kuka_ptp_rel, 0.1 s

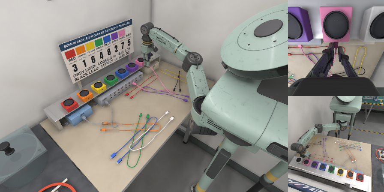R joints 55 106 -80 56 98 -107 4, 793 -278 963, -1 0 -100, 0 -100 0, 11. Torso joints 580. Base. Camera 123 525 1582, 49 -56 -67, -76 -66 -1

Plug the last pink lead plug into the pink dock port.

GRIP(6.0)
